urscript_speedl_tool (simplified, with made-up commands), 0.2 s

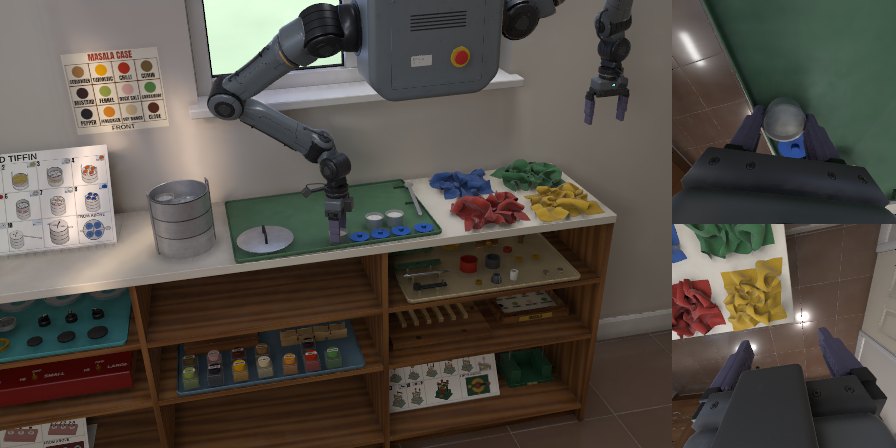R 776 697 2006, 0 100 0, 98 0 22, 94. L -34 949 1808, 0 100 0, 26 0 96, 55. Base. Camera 1822, -2 45 89, 100 4 0

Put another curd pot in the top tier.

right: speedl(in_tool([0.000, 0.000, 0.000, 0.00, 0.00, 0.00]), a=5)
right: rq_move(0)
left: speedl(in_tool([0.005, -0.004, -0.071, 0.00, 0.00, 0.00]), a=5)
left: rq_move(133)
set_base([0.000, 0.000, 0.00])
